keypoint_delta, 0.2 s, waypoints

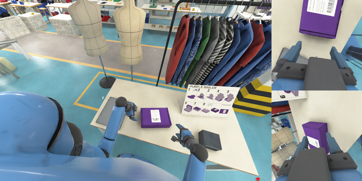R 304 723 224, -2 72 70, 2 70 -72, 60. L -1 736 357, 40 91 10, 2 10 -99, 94. Camera 882, 0 78 63, 100 0 0

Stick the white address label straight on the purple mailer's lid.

done
